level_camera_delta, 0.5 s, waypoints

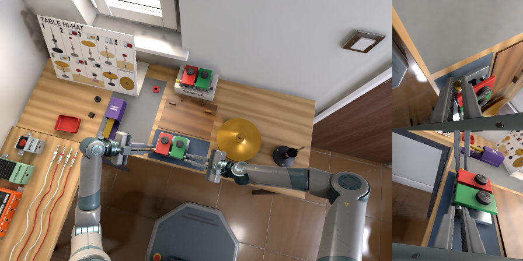R -25 1021 167, -80 51 31, 23 -21 95, 13. L -198 1024 210, 67 73 14, 22 -37 90, 13. Base. Camera 1051, 1 96 28, 100 -1 0

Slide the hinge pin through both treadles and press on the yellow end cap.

R489499503500500500487 L511500497500501499487 B500500500
